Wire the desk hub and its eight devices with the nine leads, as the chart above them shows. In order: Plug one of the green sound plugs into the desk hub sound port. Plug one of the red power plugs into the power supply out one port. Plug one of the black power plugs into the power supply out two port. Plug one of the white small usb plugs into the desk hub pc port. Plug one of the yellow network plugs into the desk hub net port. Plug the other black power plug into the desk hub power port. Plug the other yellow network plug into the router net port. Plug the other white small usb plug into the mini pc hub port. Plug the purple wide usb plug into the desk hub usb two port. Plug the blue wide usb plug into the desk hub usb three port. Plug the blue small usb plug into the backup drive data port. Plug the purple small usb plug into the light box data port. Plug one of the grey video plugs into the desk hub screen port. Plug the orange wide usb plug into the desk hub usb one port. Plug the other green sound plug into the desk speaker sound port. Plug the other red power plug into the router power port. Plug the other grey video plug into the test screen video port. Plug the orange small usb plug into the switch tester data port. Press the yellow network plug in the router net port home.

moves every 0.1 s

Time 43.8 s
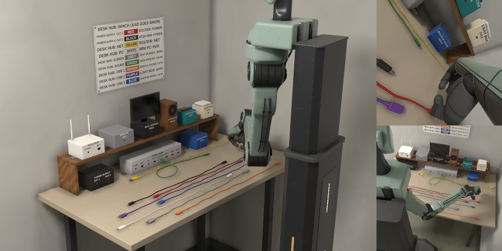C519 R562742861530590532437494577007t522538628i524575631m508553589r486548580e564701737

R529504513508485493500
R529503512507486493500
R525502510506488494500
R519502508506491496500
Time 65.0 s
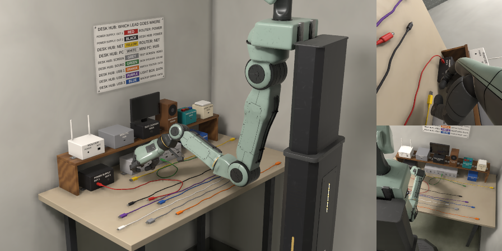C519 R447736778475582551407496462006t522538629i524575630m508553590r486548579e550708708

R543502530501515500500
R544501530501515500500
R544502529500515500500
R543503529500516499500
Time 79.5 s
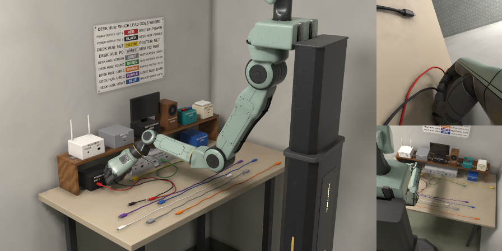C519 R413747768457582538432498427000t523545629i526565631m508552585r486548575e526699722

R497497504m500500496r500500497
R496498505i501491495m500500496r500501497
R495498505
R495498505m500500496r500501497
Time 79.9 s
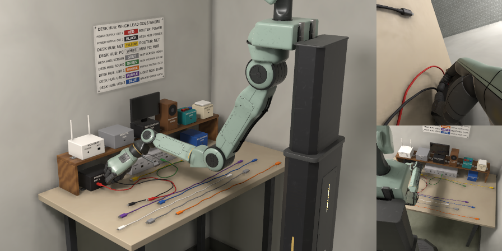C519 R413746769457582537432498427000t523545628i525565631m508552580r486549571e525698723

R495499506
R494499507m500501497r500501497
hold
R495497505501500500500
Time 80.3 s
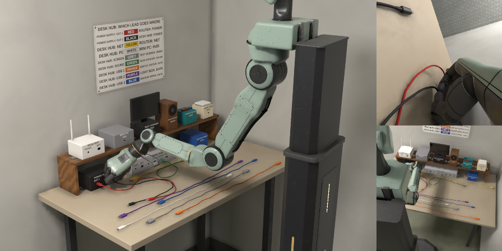C519 R412747769457582537432498427000t524545628i525565631m508553577r486550568e524698724

R496497505m500502499r500502499
hold
hold
R498497503t499509496i501492495m500500501r500500501
R500497502t499504498i500497497m500498505r500498505
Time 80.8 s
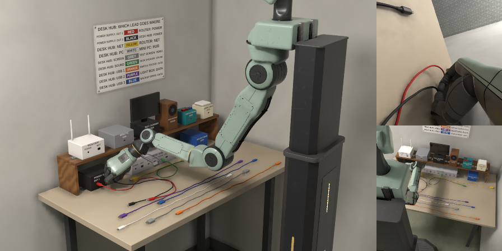C519 R412747769457582538432499427000t524545628i525565631m508554576r486552568e525698723

R500498501t498498500i499504499m500498510r500497509
R500497501t499495500i499507499m500499510r500496509
R500491500i499507500m500500504r500498507
R501486500t499495501m500500503r500500504
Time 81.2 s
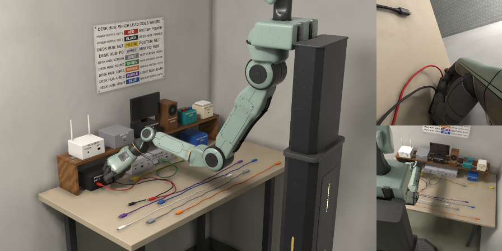C519 R413745769457582538432498427001t523541628i524572630m508552586r486548578e525698723

R501485499t500498500i500501500m500500503
R502487498
R501492498t500501500
hold
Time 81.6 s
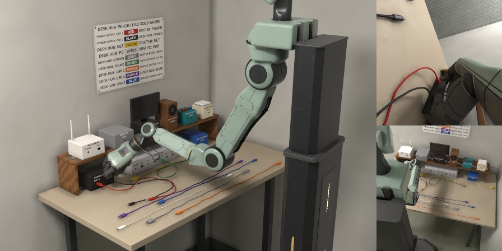C519 R413739769457582538432498427003t522540628i524573630m508552589r486549580e525699723

hold
hold
R509495490499502499500t500498500i500502500
R518490479498505498500t500497500
R519491472496509496500
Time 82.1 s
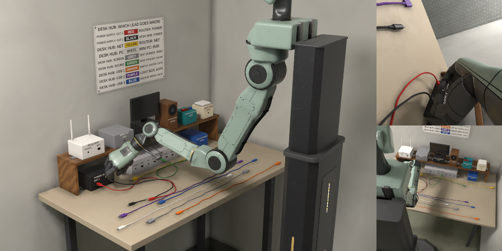C519 R416738766459583538430498428004t522539629i524574630m508552589r486549580e529701719

R514495470494513495500
R510500472493516494500
R508502475492516494500
R507501476492516495500
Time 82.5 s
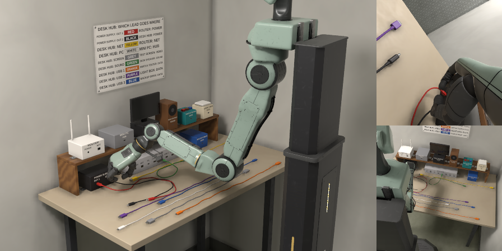C519 R423737752475590537415498447007t522537629i524575630m508552589r486549580e534704712

R508501476492516496500
R508501475492516496500
R508502475491515496500
R507502476491515497500
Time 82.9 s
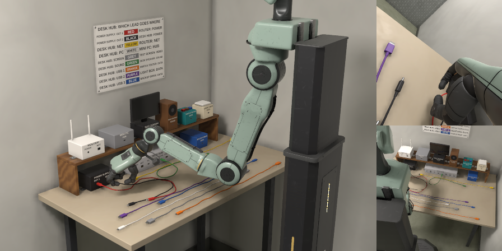C519 R427737741489595529405499469007t522537629i524575630m508552589r486549580e537706707

R508503476491516498500
R508502475491516498500
R509502475490516499500
R509503476490516499500
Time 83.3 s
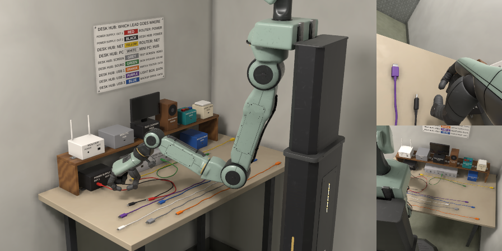C519 R431739729498599517400499494007t522537629i524575630m508552589r486549580e541707703

R508504476491515500500
R508503475491515501500
R508503475490516501500
R509504476491516501500
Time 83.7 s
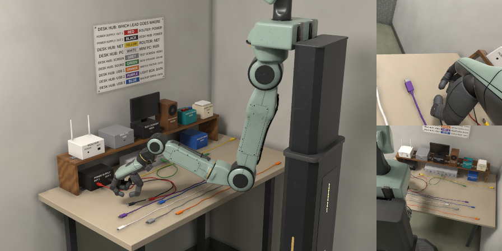C519 R435740718499600503402499519007t522537629i524575630m508552589r486549580e547708699

R509504476491515502500
R509504475491515503500
R508505475491516503500
R509505475491516504500
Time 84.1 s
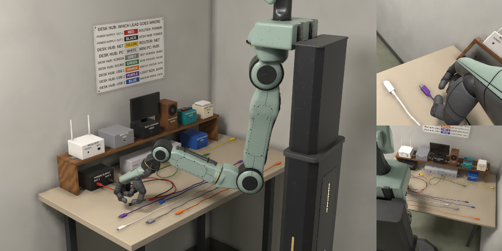C519 R439742706494599490409499542007t522537629i524575630m508552589r486549580e554709697

R509505475492516504500
R509504475492515504500
R508504476492515505500
R507504480493513505500
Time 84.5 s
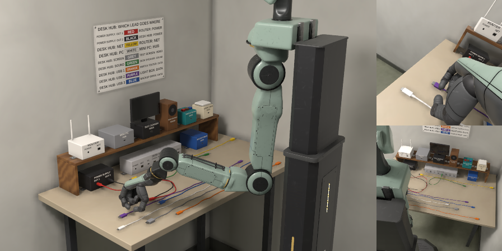C519 R442743696485597481420500560007t522537629i524575630m508552589r486549580e562710696

R506503484495510504500
R503502491
R501501497499501500500
hold
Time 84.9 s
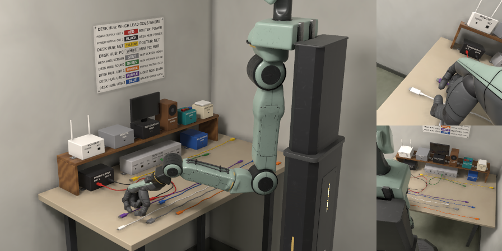C519 R444745690478595478428500570007t522537629i524575630m508552589r486549580e564710696

R500500501500500500500
hold
R499501499
R493504493500499500500
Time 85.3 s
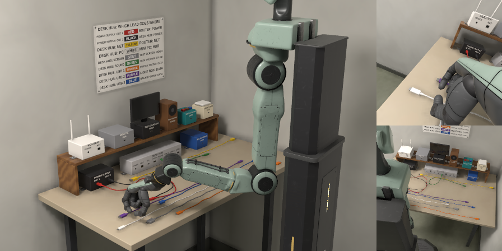C519 R443745690478595478428500570007t522537629i524575630m508552589r486549580e564710696

R488508487500498500500
R485510483500497500500
R484511482500497500500
R488513487500498500500
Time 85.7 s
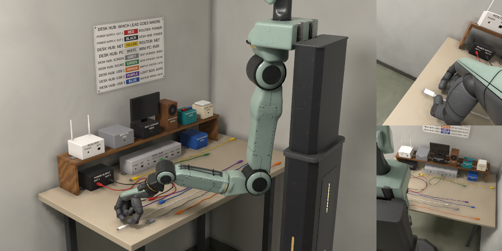C519 R437750683480595477426500567007t522537629i524575630m508552589r486549580e558710695

R493514492
R498513497500499500500
R500510499
R501506500
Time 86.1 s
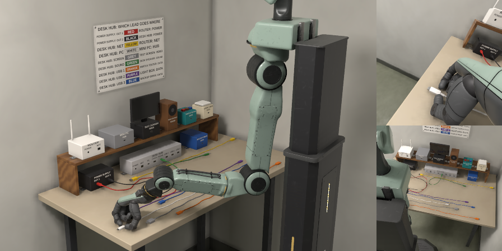C519 R436754681479595477425500566006t523538628i524575630m508552589r486549580e557710694

hold
R500506501i499500501
Rt499499502
Rt499501502i499499501
Rt500504501i501496500
hold
Ri501495500
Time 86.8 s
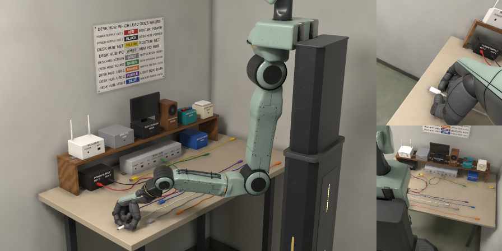C519 R436754681479595477425500566002t523540628i525571630m508552589r486549580e557710694

Ri500496501
Rt499502501i499499501
Rt500505498i501494497m500500499r500500498
R501506500t501514493i503487492m500500496r500500496
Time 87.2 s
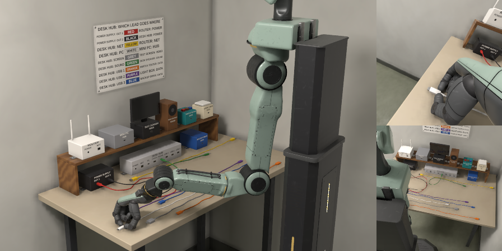C519 R436754681479595477425500566000t523541628i524569630m508552589r486549579e557710694

R501505500t502520489i504480487
R501498500m500500496r500500496
R500491501t502521489i503479487m500500496r500500497
R500485501t502520489i503480487m500500496r500500497
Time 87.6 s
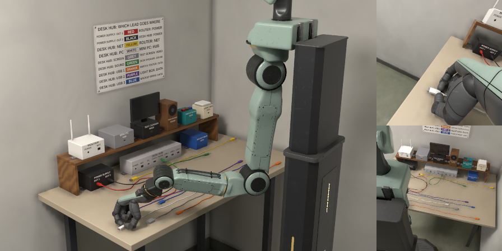C519 R436752681480595477425500566000t522542628i525568631m508553584r486549574e557710694

R500485500t502516492i503483490m500500496r500501497
R500491500t502512494i502487492m500500496r500501497
R500497500t502510496i502490494m500500496r500501497
Rm500500497r500501497
